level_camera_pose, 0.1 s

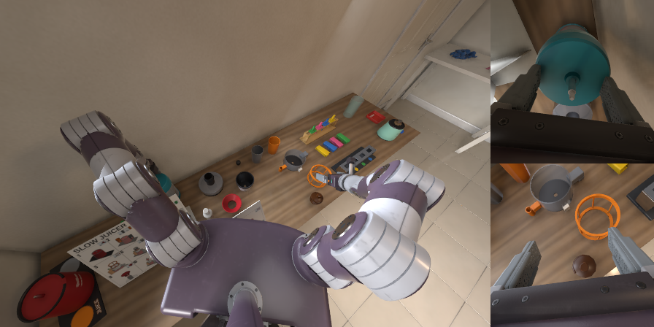R 407 699 382, -5 77 64, 100 0 8, 94. L -449 734 375, 0 100 0, -11 0 99, 83. Base. Camera 953, 0 84 54, 100 0 0
R602675345495577564600500508094 L388684344500600500489500599083 B500500500

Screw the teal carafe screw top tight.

R602675346 L387684344500600500476500597083
